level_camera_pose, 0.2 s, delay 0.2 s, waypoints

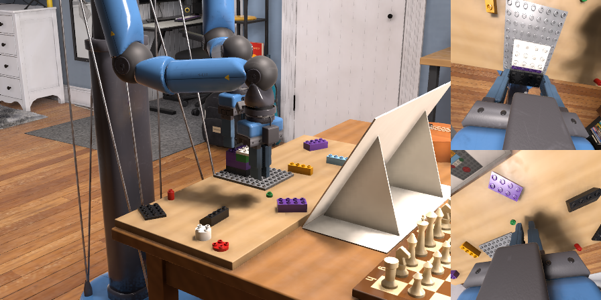R 71 471 1281, 0 100 0, -81 0 -59, 12. L 25 452 1478, 0 100 0, -62 0 -78, 63. Base. Camera 561, 0 31 95, 100 1 0
R518618570500600500419500441012 L506613620500600500438500422063 B500500500

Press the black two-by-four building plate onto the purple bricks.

L507615619500600500438500421053
